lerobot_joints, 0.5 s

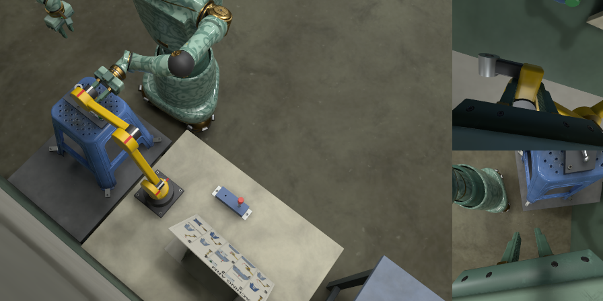R joints 121 64 -92 119 -110 115 -72, 430 -265 254, -1 11 -99, 100 2 0, 30. L joints 126 11 -127 113 42 -105 -14, 622 24 296, 100 -9 0, 9 99 -10, 38. Torso joints 241. Base. Camera 1073 799 1877, -33 -14 -93, -55 84 7
{"right_j1.pos": 120.8, "right_j2.pos": 63.8, "right_j3.pos": -91.8, "right_j4.pos": 119.4, "right_j5.pos": -109.6, "right_j6.pos": 114.8, "right_j7.pos": -72.1, "right_grip.pos": 27, "left_j1.pos": 125.5, "left_j2.pos": 10.7, "left_j3.pos": -127.0, "left_j4.pos": 112.9, "left_j5.pos": 41.8, "left_j6.pos": -104.6, "left_j7.pos": -14.2, "left_grip.pos": 34, "t1.pos": 240.5, "forward.pos": 0.0, "left.pos": 0.0, "turn_left.pos": 0.0}

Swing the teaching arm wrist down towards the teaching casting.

{"right_j1.pos": 120.5, "right_j2.pos": 63.7, "right_j3.pos": -91.9, "right_j4.pos": 119.4, "right_j5.pos": -109.7, "right_j6.pos": 114.6, "right_j7.pos": -71.9, "right_grip.pos": 27, "left_j1.pos": 124.7, "left_j2.pos": 11.7, "left_j3.pos": -126.7, "left_j4.pos": 113.1, "left_j5.pos": 41.2, "left_j6.pos": -105.0, "left_j7.pos": -19.9, "left_grip.pos": 25, "t1.pos": 241.5, "forward.pos": 0.0, "left.pos": 0.0, "turn_left.pos": 0.0}
